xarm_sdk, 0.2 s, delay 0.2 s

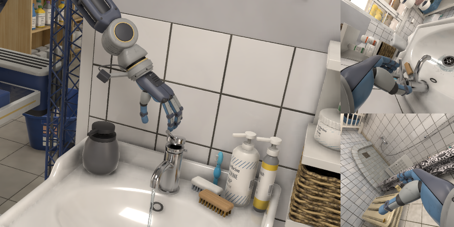R 627 74 1166, 0 0 -100, 100 0 0, 81, tips 13 -10 103, 18 89 104, 3 90 105, -11 90 102. L 257 717 1060, -11 13 -99, -22 -97 -10, 59, tips 13 -4 104, 17 -75 106, 3 -75 105, -10 -76 102. Camera 1234 1017 1487, -90 -25 -37, -32 94 13
right.set_servo_cartesian([627.4, 73.7, 1166.2, -179.9, 0.0, 90.0])
right.set_gripper_position(850)
right.move_thumb(12.5, -10.3, 103.3)
right.move_index(17.8, 89.0, 104.3)
right.move_middle(3.3, 89.6, 105.3)
right.move_ring(-10.6, 89.9, 102.2)
left.set_servo_cartesian([256.7, 717.3, 1060.2, -174.3, 8.0, -12.3])
left.set_gripper_position(623)
left.move_thumb(12.6, -3.5, 104.3)
left.move_index(17.4, -75.0, 105.6)
left.move_middle(3.4, -75.4, 105.3)
left.move_ring(-10.5, -76.3, 102.1)

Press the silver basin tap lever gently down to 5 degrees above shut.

right.set_servo_cartesian([627.4, 73.5, 1166.2, -179.9, 0.0, 90.0])
left.set_servo_cartesian([264.2, 717.2, 1050.1, -174.4, 7.9, -12.4])
left.set_gripper_position(632)
left.move_thumb(12.7, -3.2, 104.2)
left.move_index(17.6, -75.1, 105.7)
left.move_middle(3.1, -75.1, 105.3)
left.move_ring(-10.5, -76.4, 102.1)
